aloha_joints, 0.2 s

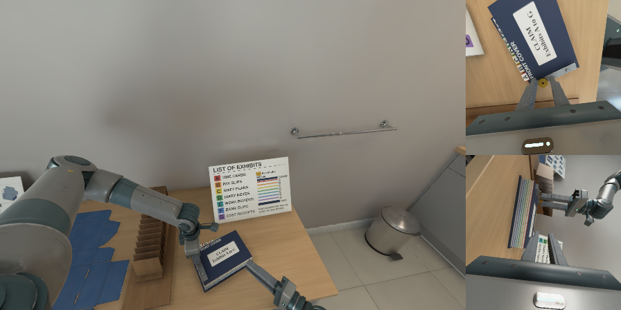R joints 45 28 -114 89 -110 -38 -114, 454 85 102, 34 94 -5, 2 5 100, 24. L joints 68 54 -113 118 56 -62 -163, 427 300 78, 0 0 -100, -84 -54 0, 34. Torso joints 911. Base. Camera 137 32 851, 75 29 -59, 36 -93 0
[1.191, 0.948, -1.975, 2.051, 0.979, -1.081, -2.842, 0.27, 0.778, 0.487, -1.984, 1.558, -1.923, -0.659, -1.995, 0.19, 0.911, 0.000, 0.000, 0.000]

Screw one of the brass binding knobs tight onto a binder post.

[1.149, 0.959, -1.919, 2.049, 0.978, -1.106, -2.579, 0.27, 0.778, 0.487, -1.984, 1.558, -1.923, -0.659, -1.995, 0.19, 0.911, 0.000, 0.000, 0.000]
